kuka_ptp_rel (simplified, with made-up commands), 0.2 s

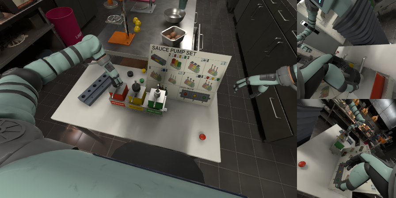R joints 36 69 -29 97 129 -86 -25, 441 -299 287, 0 0 -100, 26 97 0, 44, tips 12 11 105, 18 67 106, 3 67 106. L joints 44 58 -46 77 141 -103 -67, 439 288 194, 5 -4 -100, 45 89 -1, 39, tips 14 -9 104, 20 -60 106, 5 -60 105. Torso joints 385. Base. Head 14 57. Camera 69 16 703, 51 13 -85, 24 -97 0

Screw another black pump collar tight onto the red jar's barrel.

R: PTP_REL {A1 -0.03, A2 0.05, A3 0.02, A4 0.10, A5 -0.01, A6 0.04, A7 0.04}
R: GRIP(44.2)
L: PTP_REL {A1 6.13, A2 -4.66, A3 -5.03, A4 -7.33, A5 7.28, A6 -17.96, A7 -8.52}
L: GRIP(24.6)
